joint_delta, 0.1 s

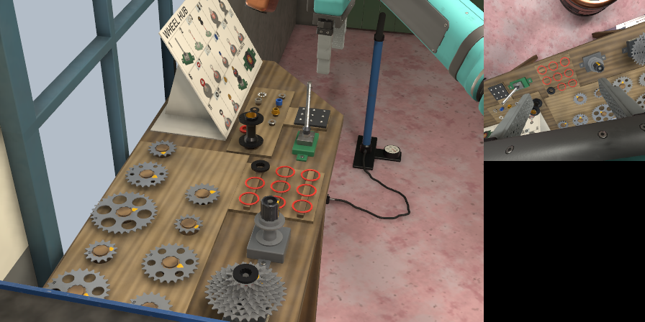R joints 38 -1 73 0 108 -38, 490 -339 363, 0 1 -100, 0 100 1, 96. Base. Camera 262 747 896, 28 -77 -57, -94 -34 0

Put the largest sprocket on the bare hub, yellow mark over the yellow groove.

R489520508550488554497 B500500500
